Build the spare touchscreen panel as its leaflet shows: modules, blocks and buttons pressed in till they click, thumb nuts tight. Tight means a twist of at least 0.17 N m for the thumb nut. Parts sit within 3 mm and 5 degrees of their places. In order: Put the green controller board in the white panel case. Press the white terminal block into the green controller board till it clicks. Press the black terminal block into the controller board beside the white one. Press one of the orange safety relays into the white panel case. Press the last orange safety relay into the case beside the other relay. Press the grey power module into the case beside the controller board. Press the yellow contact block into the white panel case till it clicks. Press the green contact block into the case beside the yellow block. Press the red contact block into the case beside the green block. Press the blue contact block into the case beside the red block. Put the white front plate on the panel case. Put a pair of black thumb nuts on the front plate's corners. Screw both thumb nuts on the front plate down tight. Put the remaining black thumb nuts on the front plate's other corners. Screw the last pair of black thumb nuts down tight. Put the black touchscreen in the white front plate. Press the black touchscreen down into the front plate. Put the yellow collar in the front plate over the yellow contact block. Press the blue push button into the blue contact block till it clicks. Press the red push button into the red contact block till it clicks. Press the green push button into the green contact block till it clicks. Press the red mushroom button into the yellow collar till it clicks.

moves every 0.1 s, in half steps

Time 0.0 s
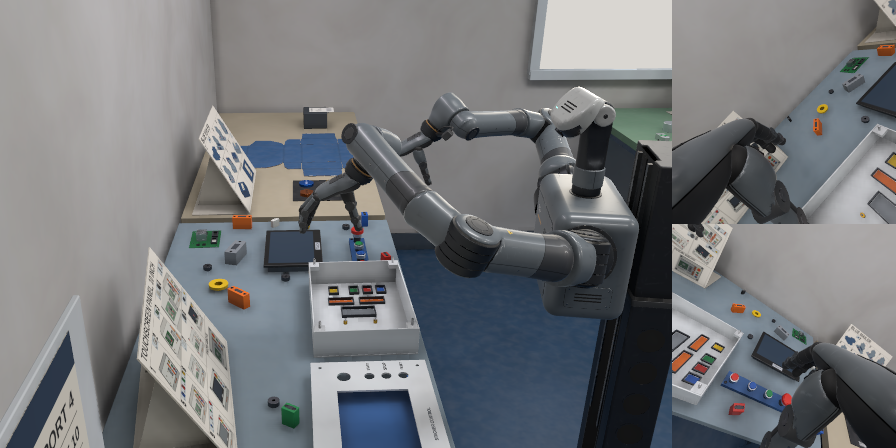C524 R549667697501600500401501514096t517487622i529606624m506607625r482607621e651641735 L499661610500600499599500486096t517513622i529394623m506393625r482393621e559635528

hold
L501500502
L504502507504500499500
L507506515512500495500
L513510525520500493500e500508494
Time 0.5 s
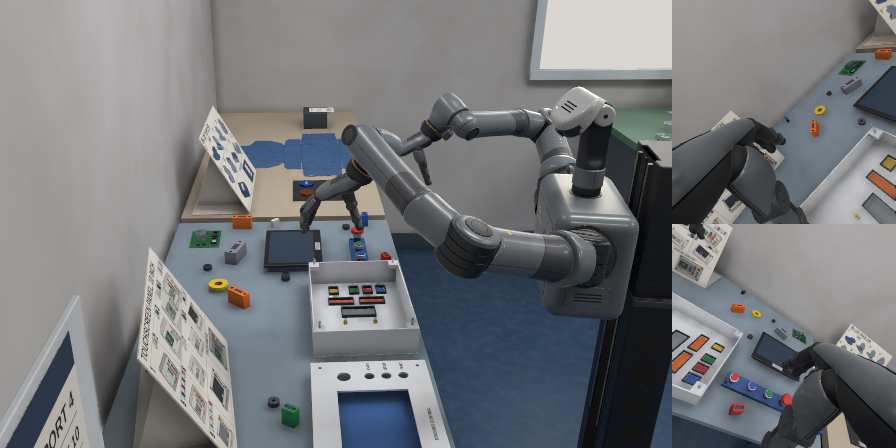C524 R549667697501600500401501514096t517487622i529606624m506607625r482607621e651641735 L500662612501600504599499486096t517513622i529394623m506393625r482393621e558636528

L520512536526500491500e502508490
L526514546534500487500e501514489
L533512555541498481500e499518490
L540506560549494474500e500524487
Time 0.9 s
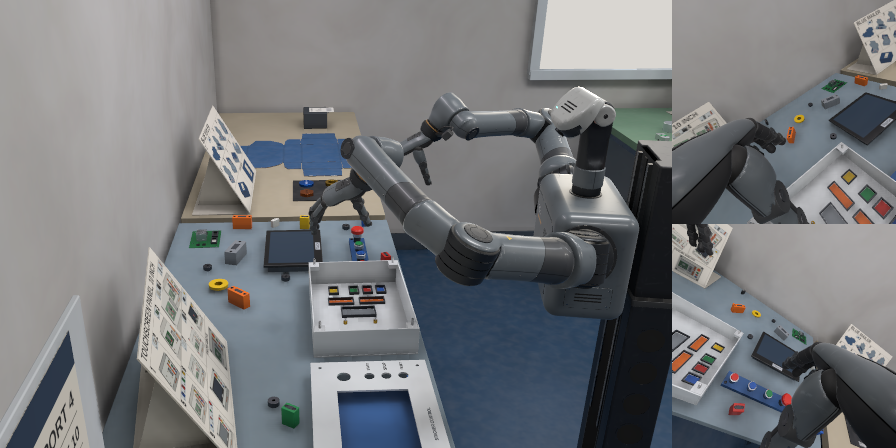C524 R549667697501600500401501514096t517487622i529606624m506607625r482607621e651641735 L506664623511595528599493486096t517513622i529394623m506393625r482393621e559638526

L547500565557492468500e501528483
L548490567564488462500e503528482
L550478565568484453500e503532482
L548462557573480444500e505536481
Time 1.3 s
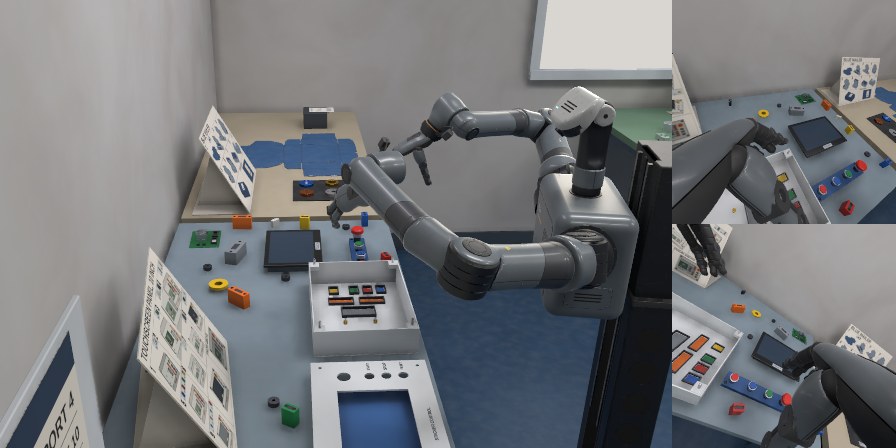C524 R549667697501600500401501514096t517487622i529606624m506607625r482607621e651641735 L517661640530566569595471487096t517513622i529394623m506393625r482393621e559644523

L540450548575476434500e508534478
L525440533578472424500e509536477
L507434518580468415500e511540475
L483434499581464406500e512542477
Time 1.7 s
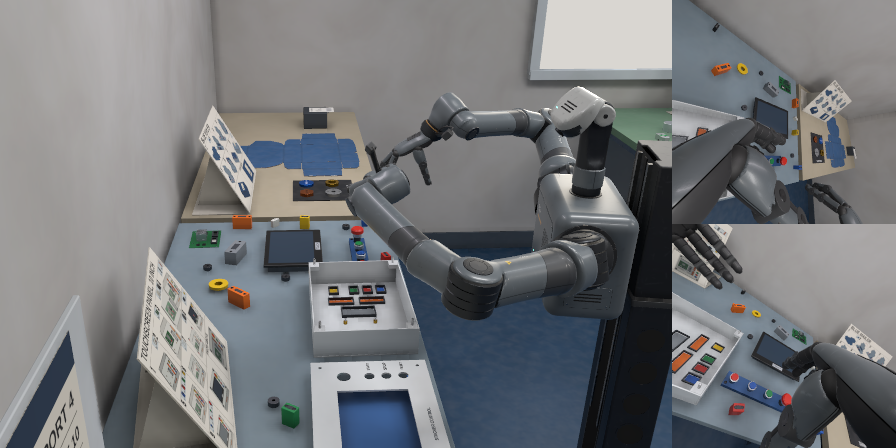C524 R549667697501600500401501514096t517487622i529606624m506607625r482607621e651641735 L523646649529497596571434476096t517513622i529394623m506393625r482393621e561652518

L461442478581462401500e515542474
L442450462582460395500e512540480
L428462451582460395500
L420476442581460398500
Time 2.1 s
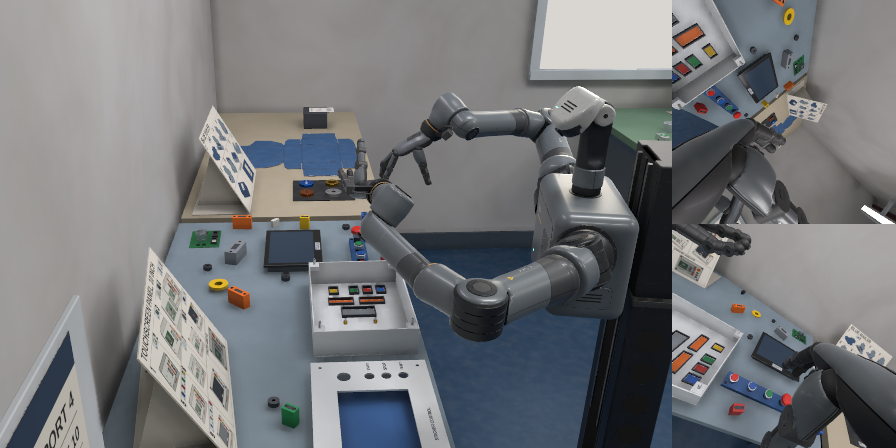C524 R549667697501600500401501514096t517487622i529606624m506607625r482607621e651641735 L509632641474438574523421443096t517513622i529394623m506393625r482393621e563660514

L415504430580460396500e508540494
L417530416580456393500e509538492
L422560401578452390500e514536488
L437586394575450393500e517532486
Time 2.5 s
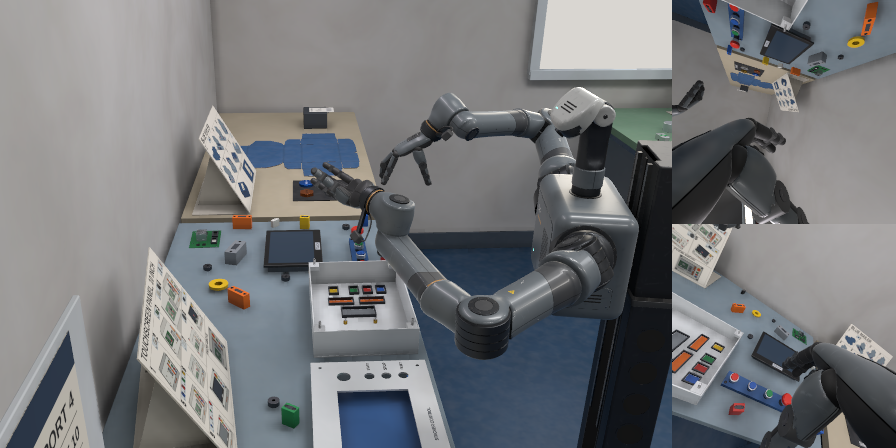C524 R549668697501600500401501514096t517487622i529606624m506607625r482607621e651641735 L489638621411458519498462407096t517513622i529394623m506393625r482393621e566667512

L459612396570448394500e518530485
L483628399564446396500
L500622398558446404500
L511598394556448417500
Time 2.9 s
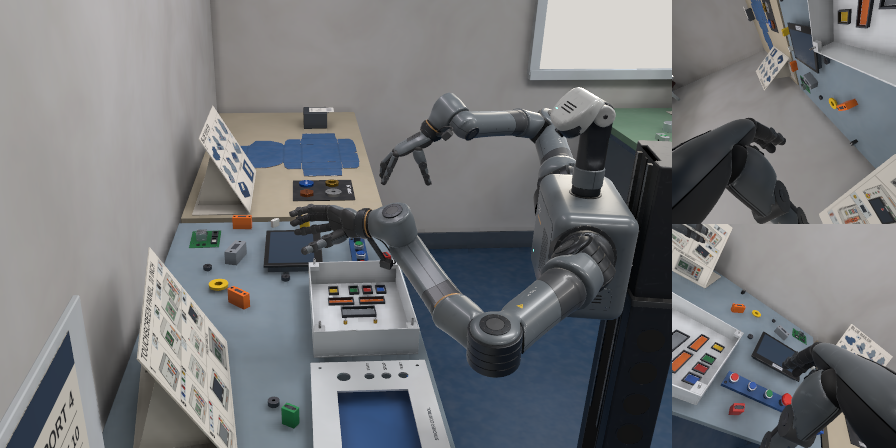C524 R549668697501600500401501514096t517487622i529606624m506607625r482607621e651641735 L483667596409534478525505403096t517513622i529394623m506393625r482393621e571673507

L518574394553452429500
L524556401549456438500
L530544417545458444500
L536534431540460451500
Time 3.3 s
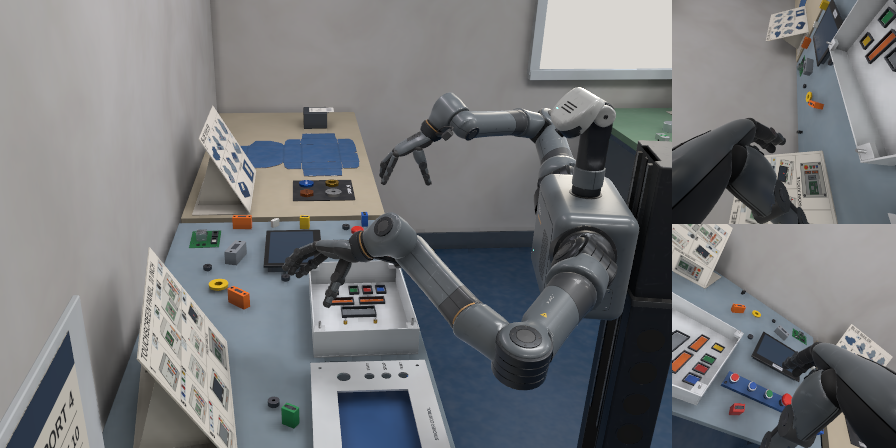C524 R549667697501600500401501514096t517487622i529606624m506607625r482607621e651641735 L490682575446581476561518423096t517513622i529394623m506393625r482393621e581672498

L539526444535464455500
L541520455531468459500e532480479
L540516464524470464500e529480481
L537512472521474469500e526482484
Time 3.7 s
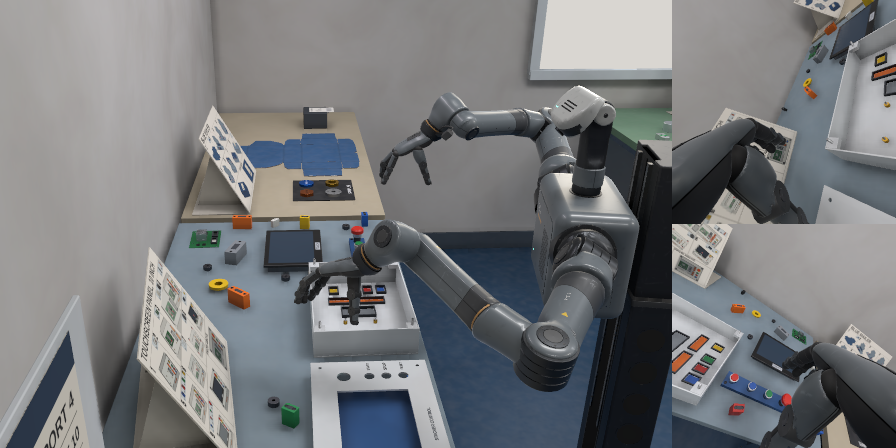C524 R549667697501600500401501514096t517487622i529606624m506607625r482607621e651641735 L500688565479597489583512445096t517513622i529394623m506393625r482393621e589668493

L533510480517478473500e522486486
L528506484513482478500e516488491
L522502489510486484500e510486494
L516502491507490486500
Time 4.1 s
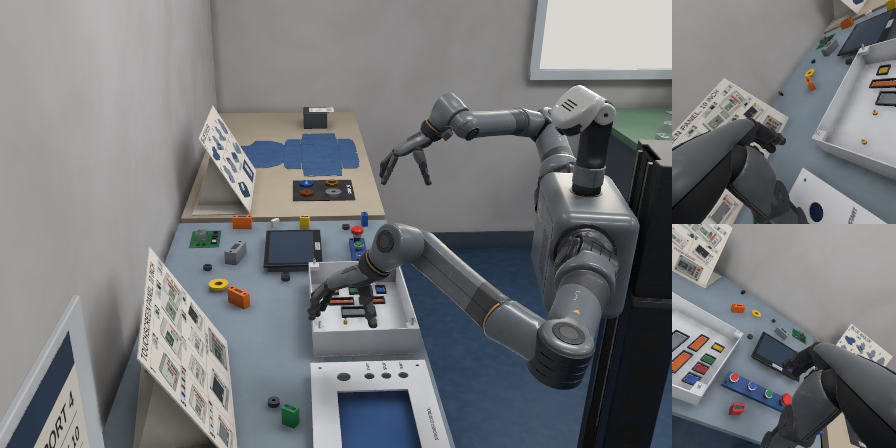C524 R549668697501600500401501514096t517487622i529606624m506607625r482607621e652641735 L507690562496600498591503459096t517513622i529394623m506393625r482393621e593665490

L509500495504494492500
hold
hold
hold
R500500503
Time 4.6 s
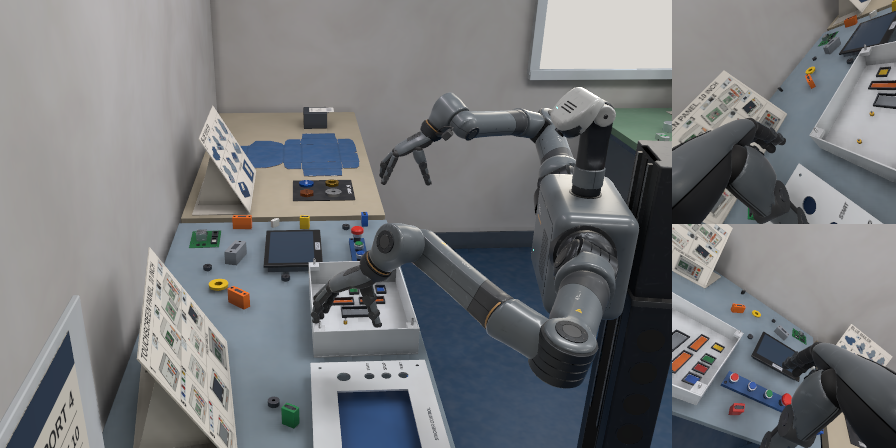C524 R549667697501600500401501514096t517487622i529606624m506607625r482607621e651641735 L508690561500600500592500461096t517513622i529394623m506393625r482393621e594665490

R498500510
R492500522498500501500
R487502534498498501500e502518506
R483506545500498503500e498526507
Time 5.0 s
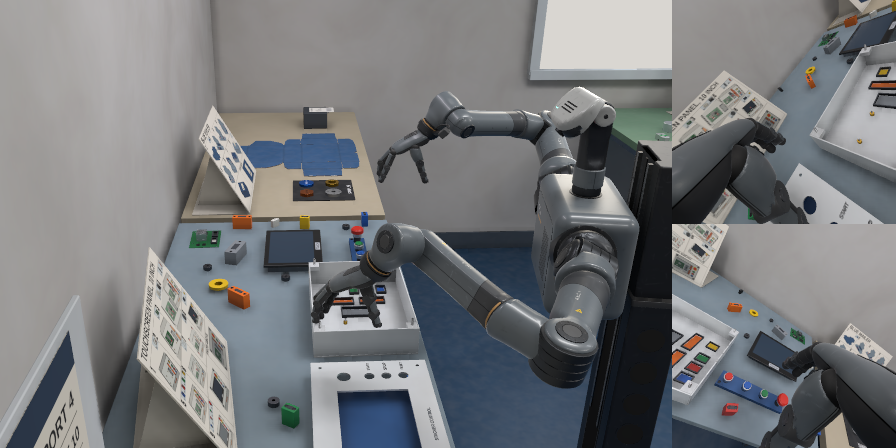C524 R547668703500600499401500513096t517487622i529606623m506607625r482607621e652643735 L508690561500600500592500461096t517513622i529394623m506393625r482393621e594664490

R481510555498496504500e498532507
R478518561e496536508
R473524562498494501500e491534508
R469532560498490501500e484542509
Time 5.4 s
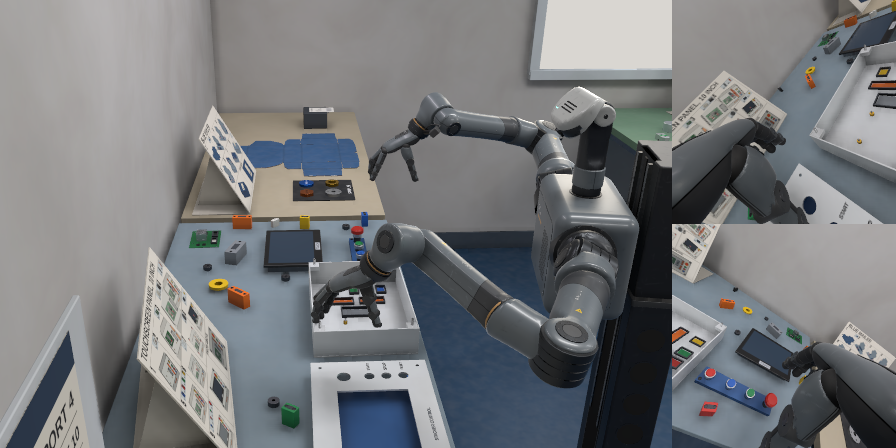C524 R541672716499600498400499509096t517487622i529606623m506607625r482607621e650650737 L508690561500600500592500461096t517513622i529394623m506393625r482393621e594665490

R467538554500490503500e481546508
R465544545500488503500e478538505
R464548535500486500500e473538505
R465546527502486499500e467536504
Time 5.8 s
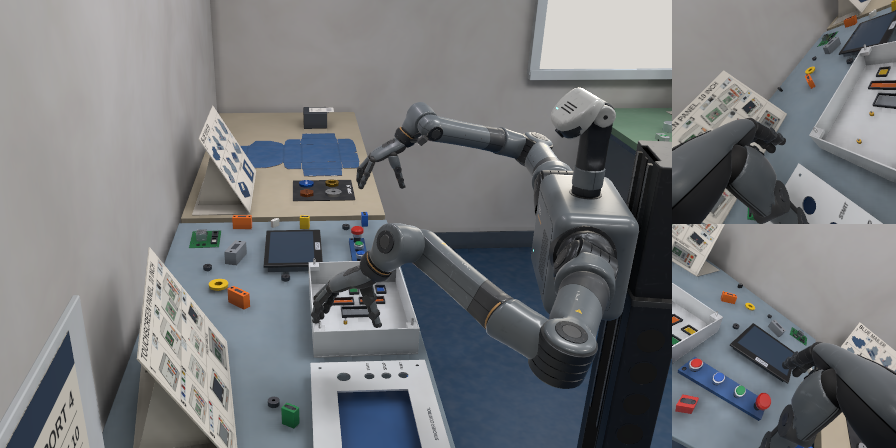C524 R534682725499600497400499499096t517487622i529606623m506607625r482607621e645659739 L508690561500600500592500461096t517513622i529394623m506393625r482393621e593665490

R464542517504486499500e467528501 L500498500
R469542510504488499500e472526500
R474532506503490500500e479520500
R481522503503492500500
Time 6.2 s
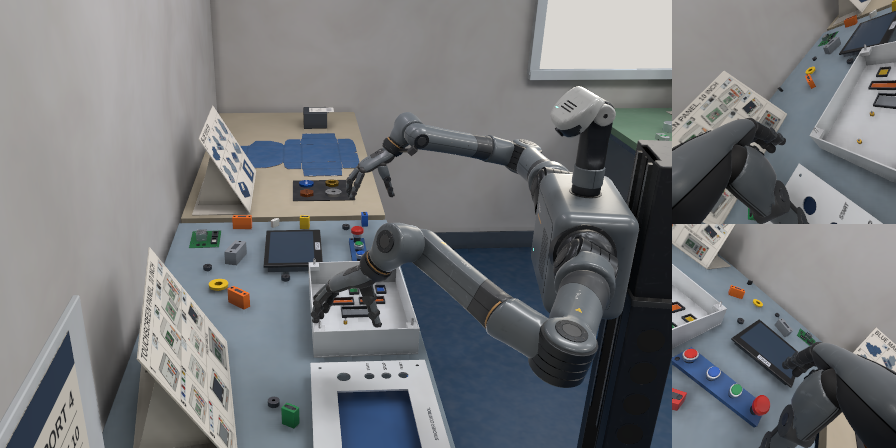C524 R527691727500600499401500489096t517487622i529606623m506607625r482607621e638664739 L508690561500600500592500461096t517513622i529394623m506393625r482393621e594664490

R488514502503494500500
hold
hold
hold
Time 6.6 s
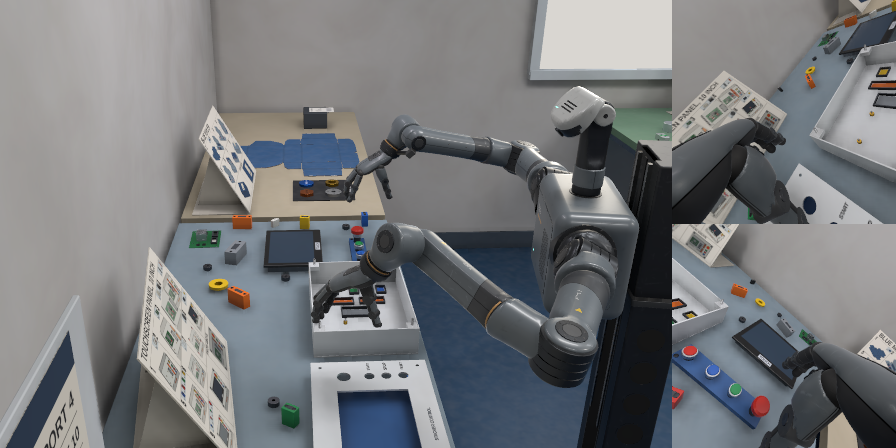C524 R526692727500600500401500487096t517487622i529606623m506607625r482607621e637665739 L508690561500600500592500461096t517513622i529394623m506393625r482393621e594664490

hold
hold
Rr501485501
Rr504457493
Rr505438466
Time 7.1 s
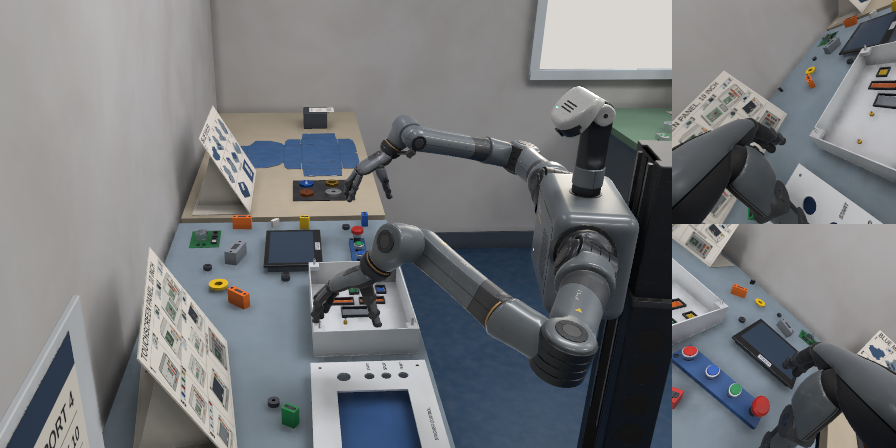C524 R526692727500600500401500487096t517487622i529606623m506607625r485575619e637665739 L508690561500600500592500461096t517513622i529394623m506393625r482393621e594664490

Rr503452449
Rr501478458
hold
Rr500499493
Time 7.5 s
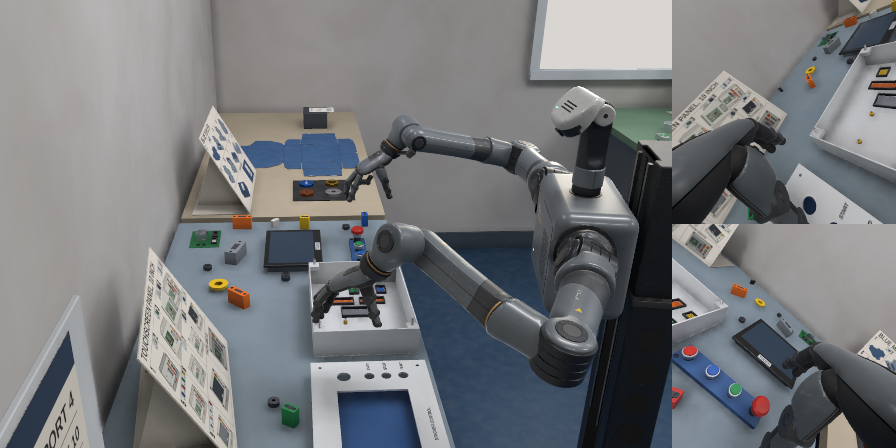C524 R526692727500600500401500487096t517487622i529606623m506607625r487540570e637665739 L508690561500600500592500461096t517513622i529394623m506393625r482393621e594664490

Rr500500496
R500496500 L500496500
R500488500e500488500 L500488500e500490500
R500476500e500476500 L500476500e500476500
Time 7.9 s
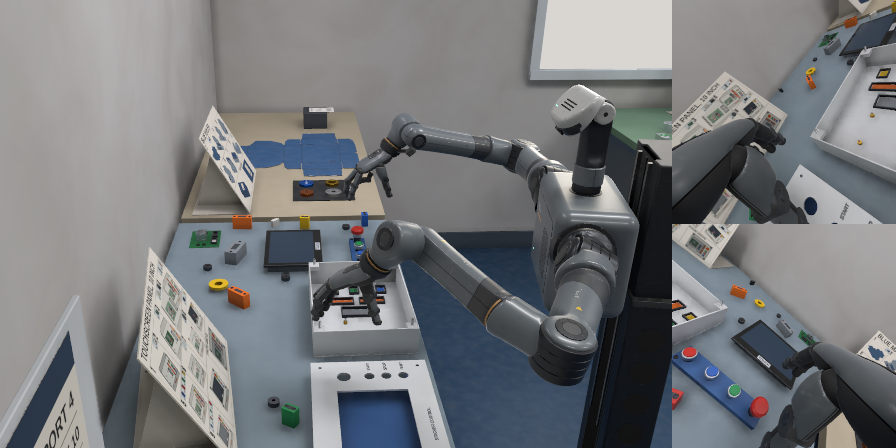C524 R526690727500600500401500487096t517487622i529606623m506607625r487540567e637664739 L508688561500600500592500461096t517513622i529394623m506393625r482393621e593663490

R500466500e500466500 L502466499e500466500
R502460499e500462500 L502460499e500462500
R500452500e500458500 L500452500e498458501
R500446500e498454501 L500446500e498454501
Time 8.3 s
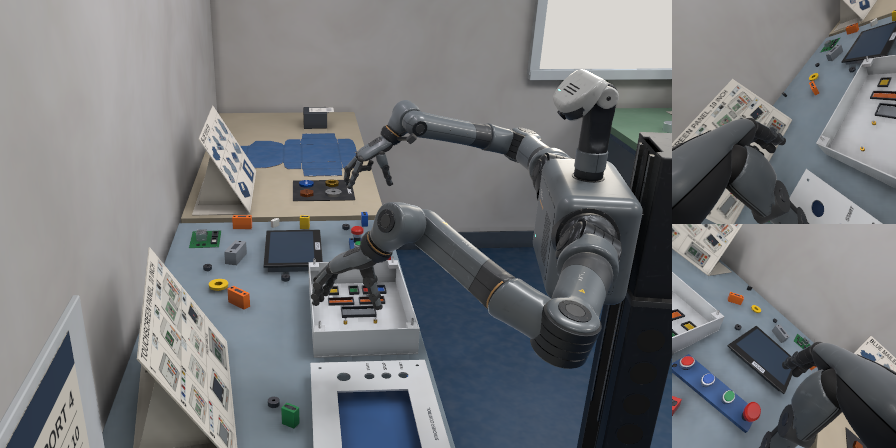C524 R526680727500600500401500487096t517487622i529606623m506607625r487540567e636655739 L508678561500600500592500461096t517513622i529394623m506393625r482393621e593655490

R500460500e500462500 L500460500e500460500
R500462500e500462500 L500462500e500462500
R500460500e500460500 L500460500e500460500
R500460500e500460500 L500460500e500462500
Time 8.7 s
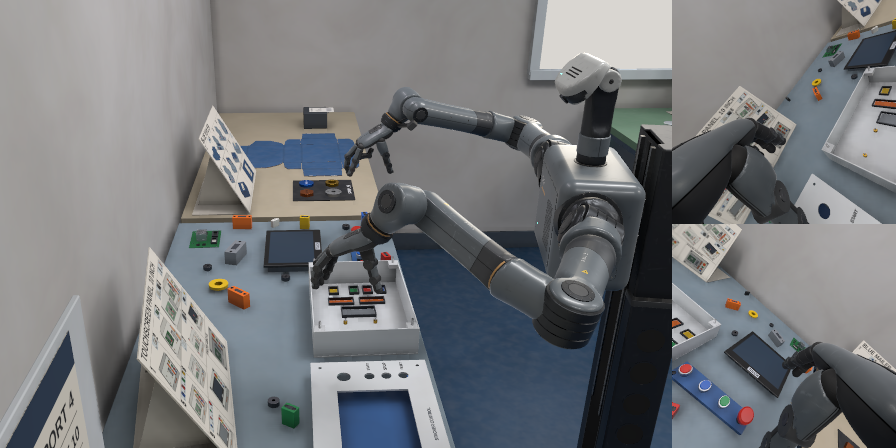C524 R526671727500600500401500487096t517487622i529606623m506607625r487540567e636646739 L508669561500600500592500461096t517513622i529394623m506393625r482393621e593646490

R500460500e500460500 L500462500e500460500
R500462500e502462499 L500462500e502460499
R500456500e500458500 L500456500e500458500
R502458499e503458500 L500458500e500458500
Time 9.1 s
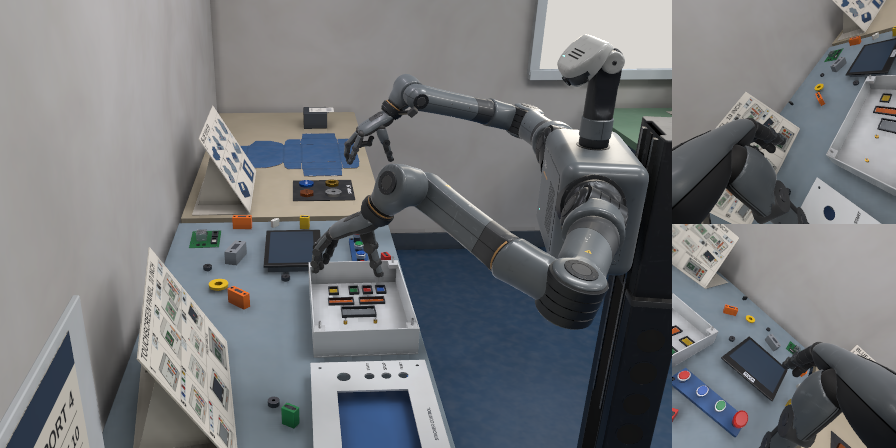C524 R526662727500600500401500487096t517487622i529606623m506607625r487540567e636637739 L508660561500600500592500461096t517513622i529394623m506393625r482393621e593637490

R500460500e503460500 L500460500e500460500
R500462500e500462500 L502462499e503460500
R500458500e500458500 L500458500e502458499
R500462500e502462499 L500462500e500462500
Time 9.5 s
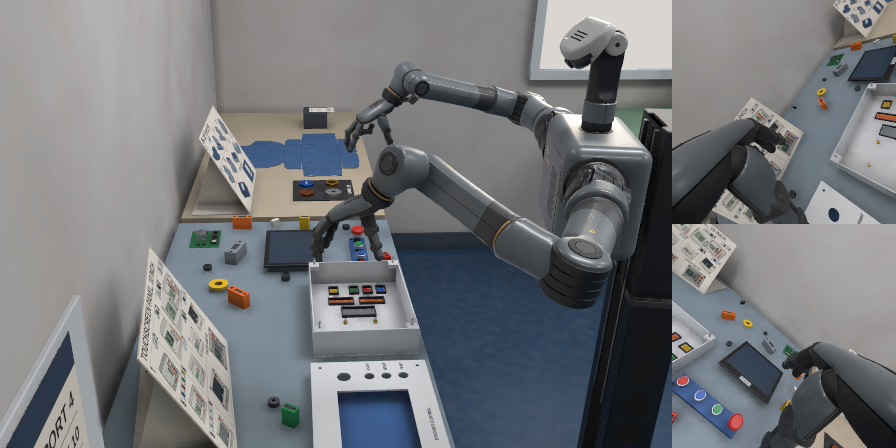C524 R526653727500600500401500487096t517487622i529606623m506607625r487540567e636628739 L508651561500600500592500461096t517513622i529394623m506393625r482393621e593628490

R500462500e500460500 L500462500e500462500
R500460500e500460500 L500460500e500460500
R500460500e500462500 L500460500e500460500
R500460500e500460500 L500460500e500460500
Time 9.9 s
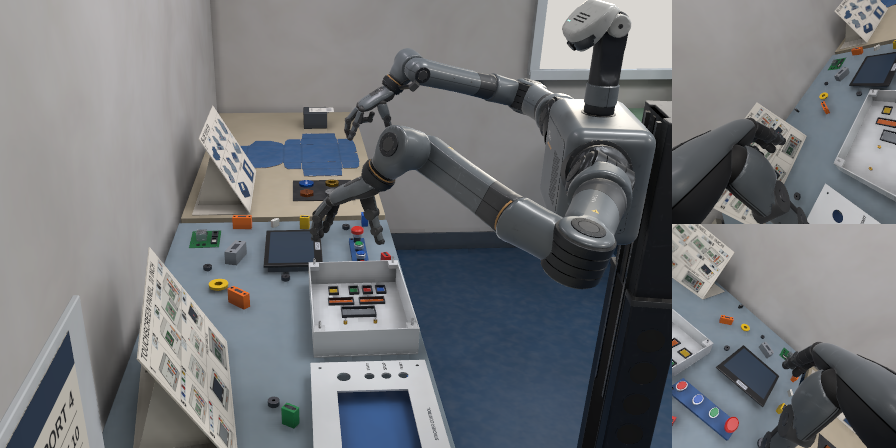C524 R526644727500600500401500487096t517487622i529606623m506607625r487540567e636619739 L508642561500600500592500461096t517513622i529394623m506393625r482393621e593619490

R500460500e503460500 L500460500e502460499
R502466499e503464500 L502466499e503464500
R500474500e503466500 L502474499e504466499
R500484500e503480500 L500486500e504478499
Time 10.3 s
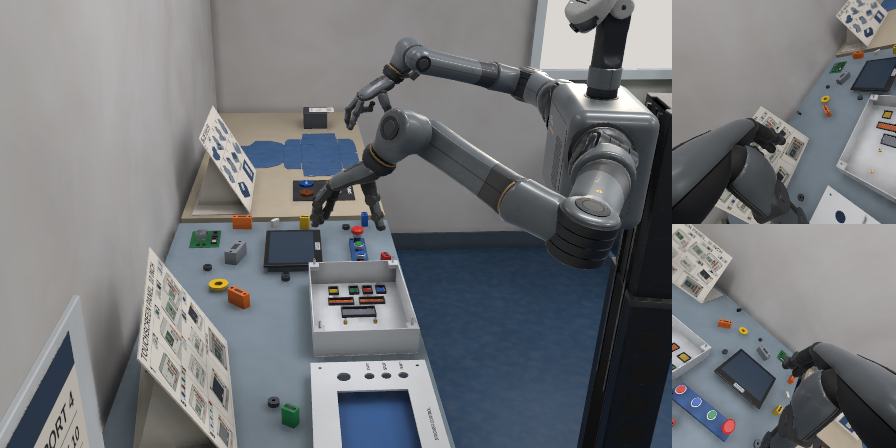C524 R526637727500600500401500488096t517487622i529606623m506607625r487540567e636611739 L508635561500600500592500461096t517513622i529394623m506393625r482393621e594611490

Re500494500
hold
hold
L500496500
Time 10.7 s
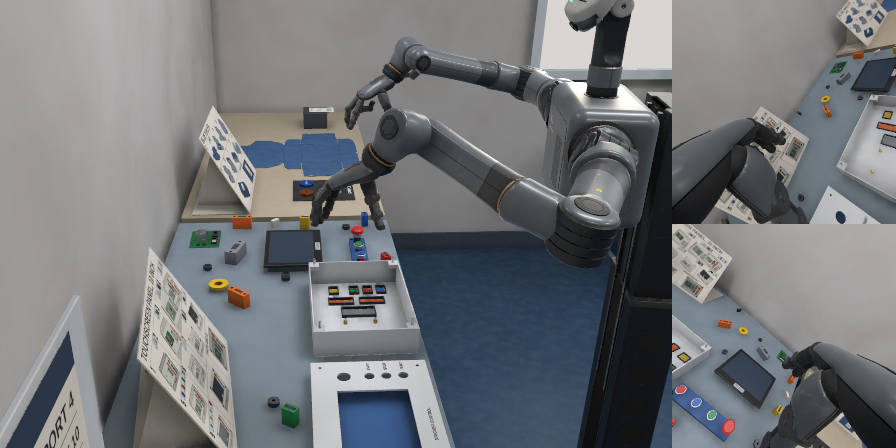C524 R526637727500600500401500487096t517487622i529606623m506607625r487540567e637610739 L508636561500600500592500461096t517513622i529394623m506393625r482393621e593610490

hold
B501500499
B506500491
B514500479
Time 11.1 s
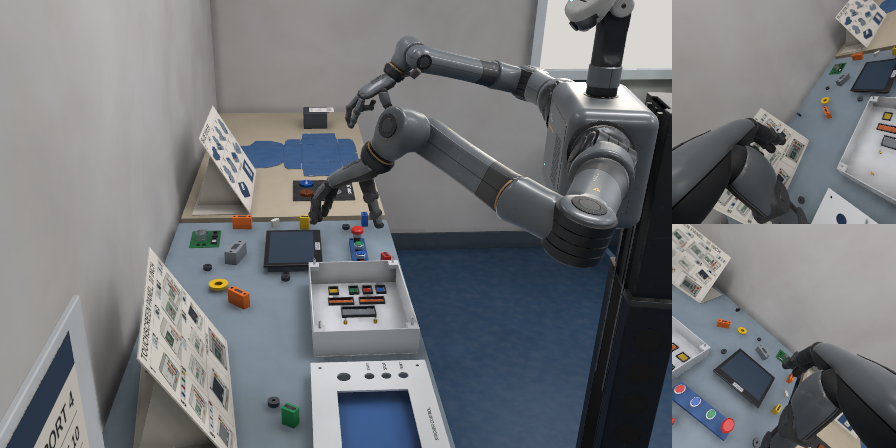C524 R527637729500600500401500489096t517487622i529606623m506607625r487540567e636610739 L506635563500600500592500460096t517513622i529394623m506393625r482393621e592610491

R495502504 L495502504 B523499465
B531499453
R495506507 L492502509 B538498443
R500504506 B543497436
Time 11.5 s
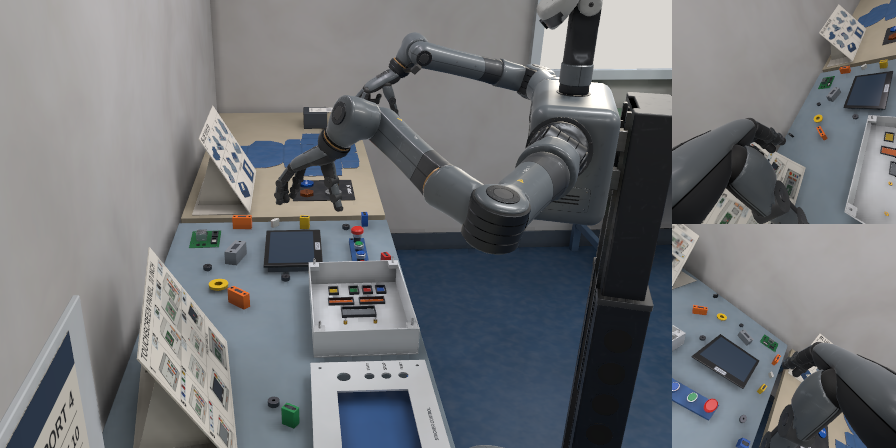C524 R532637750500600500400500504096t517487622i529606623m506607625r487540567e642610742 L486635590500600500584500446096t517513622i529394623m506393625r482393621e563610503

B547497431
B550497429
B551497427
B550496427
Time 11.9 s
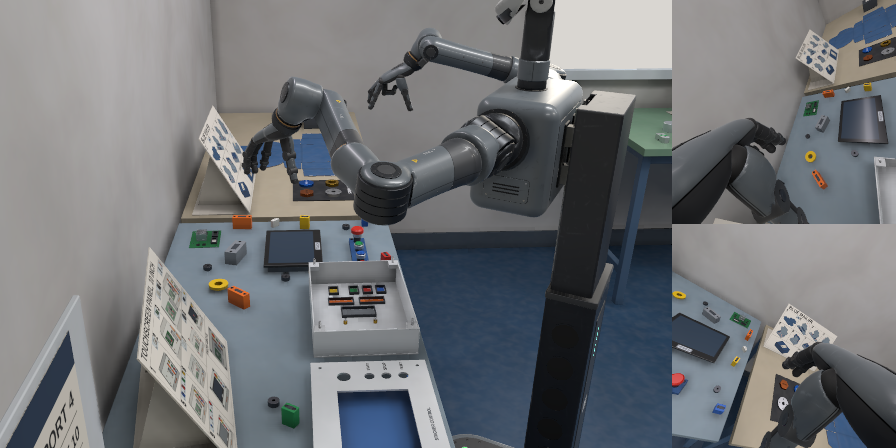C524 R545637778500600500404500526096t517487622i529606623m506607625r487540567e650610746 L464635632500600500570500429096t517513622i529394623m506393625r482393621e521610530

B547497430
B543497438
B538498447
B532498456
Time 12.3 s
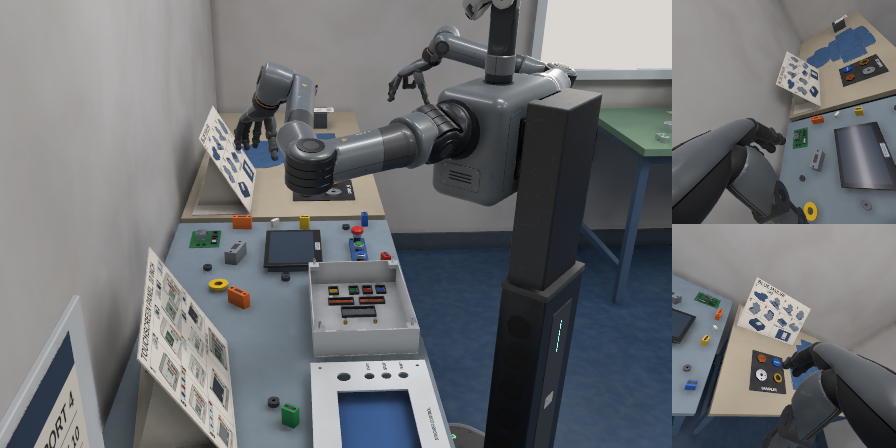C524 R561637800500600500410500544096t517487622i529606623m506607625r487540567e659610748 L454635672500600500556500417096t517513622i529394623m506393625r482393621e489610562

B524499467
R499496496 L500498494 B515499479
L502498493 B506499492
R502496493 L502496490 B501499502
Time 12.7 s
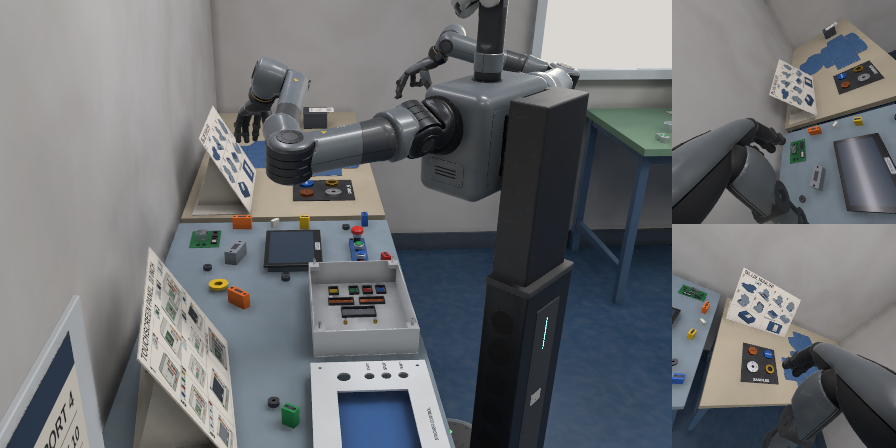C524 R565638806500600500413501549096t517487622i529606623m506607625r487540567e661610749 L452636683500600499551499414096t517513622i529394623m506393625r482393621e479610575

B500499511
B502499519
B503499527
R493502504 L494504502 B504499534
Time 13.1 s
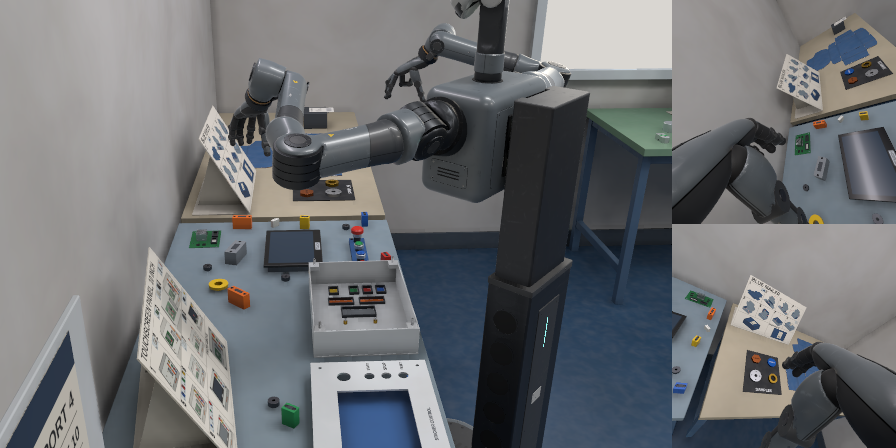C524 R554637803500600500410500543096t517487622i529606623m506607625r487540567e655610752 L449635674500600500556500417096t517513622i529394623m506393625r482393621e482610569

B505500542
B506500549
R499498496 L502498496 B506500555
B507500561
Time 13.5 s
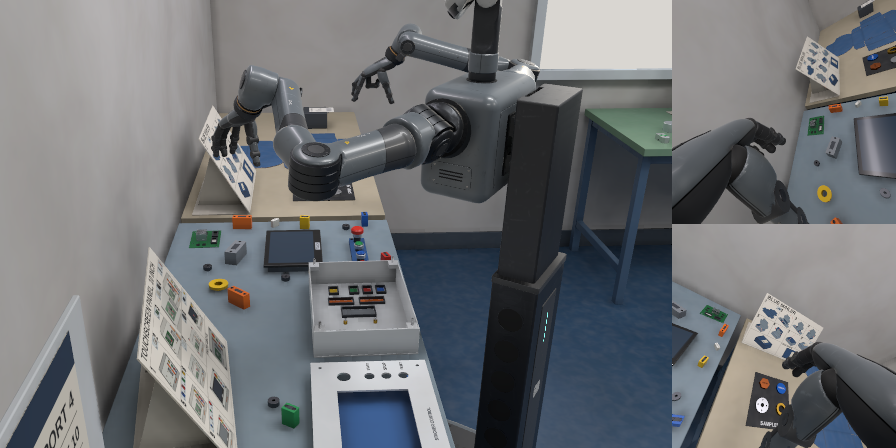C524 R527637797500600500404500529096t517487622i529606623m506607625r487540567e636610761 L443635652500600500568500427096t517513622i529394623m506393625r482393621e491610555

L499500498 B508500567
B508500572
B509500576
R500498497 L502500496 B509500579
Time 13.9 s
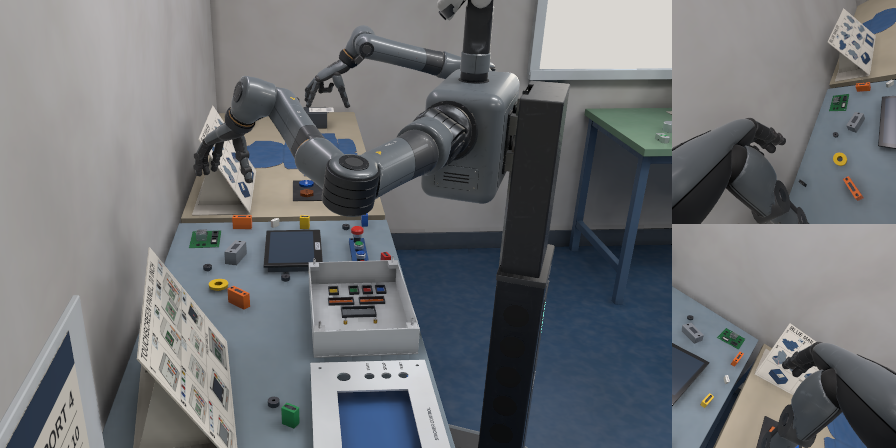C524 R491637780500600500400500508096t517487622i529606623m506607625r487540567e606610769 L440635621500600500582500443096t517513622i529394623m506393625r482393621e507610537

B509500582
R500498497 B510500584
L500500500500498500500 B510500585
L500500500 B510500586
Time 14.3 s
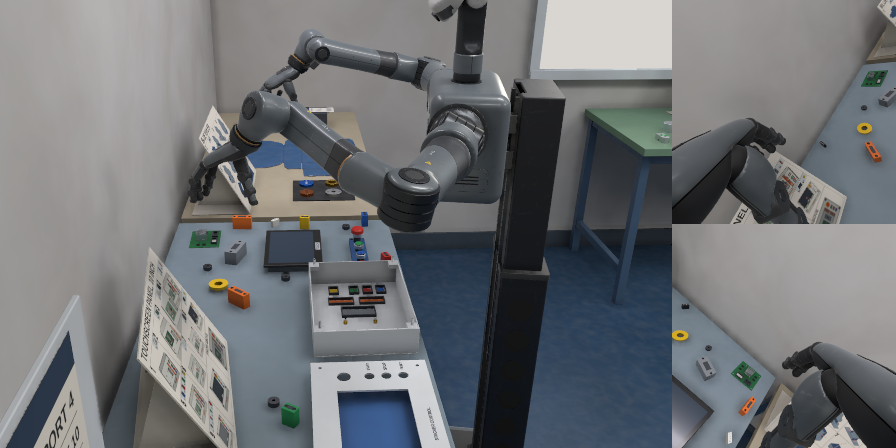C524 R455637752500600500401500483096t517487622i529606623m506607625r487540567e569610770 L445635586500600500594500466096t517513622i529394623m506393625r482393621e531610521

B510500585
B510500583
B510500580
B509500577
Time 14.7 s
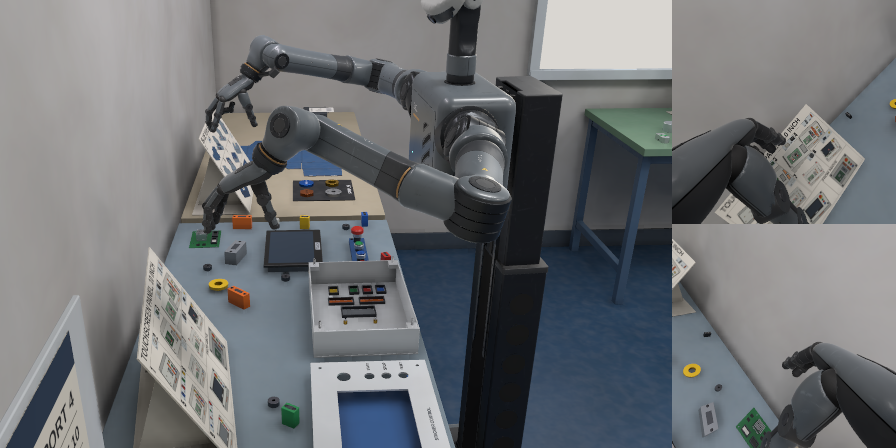C524 R428637717500600500408500460096t517487622i529606623m506607625r487540567e534610762 L458635553500600500599500490096t517513622i529394623m506393625r482393621e558610511

B509500574
R501500502 B508500569
L498500501 B508500563
B507500557
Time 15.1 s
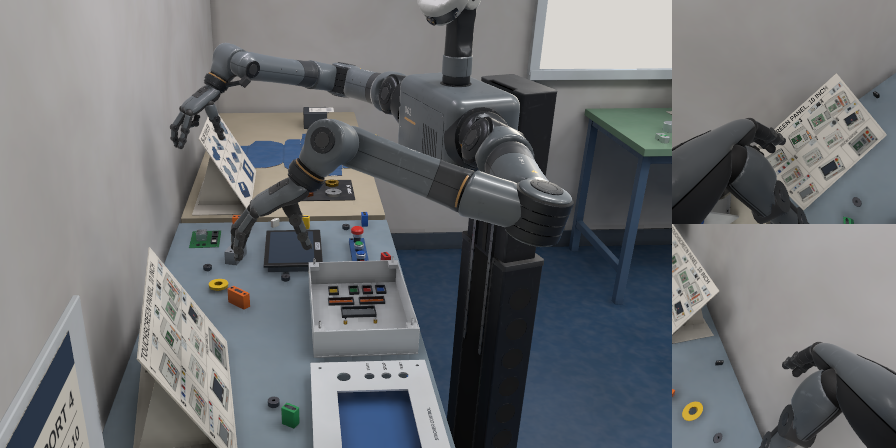C524 R412637684500600500418500442096t517487622i529606623m506607625r487540567e507610748 L475635530500600500600500510096t517513622i529394623m506393625r482393621e581610508

B506500550
B505500544
R501500504 B505500535
L500498503500502500500 B504500527
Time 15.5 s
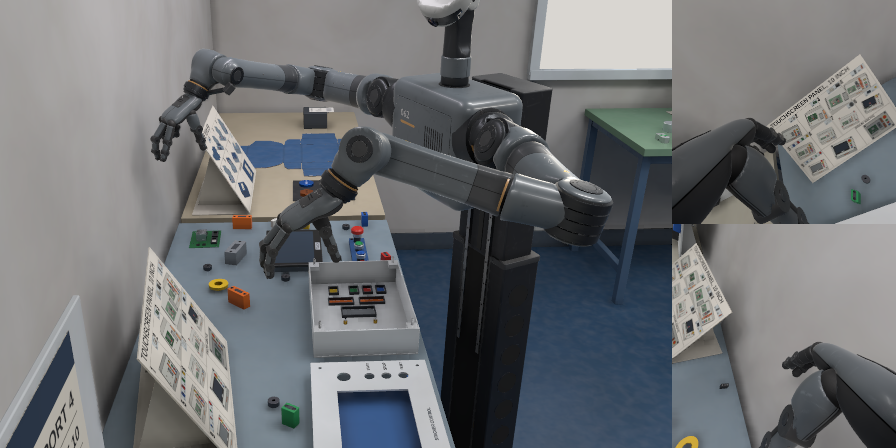C524 R406637663500600500426500433096t517487622i529606623m506607625r487540567e490610737 L487635517500600500598500522096t517513622i529394623m506393625r482393621e597610508

R500500503 B503499519
B502499511
R501498504 L500500503
hold
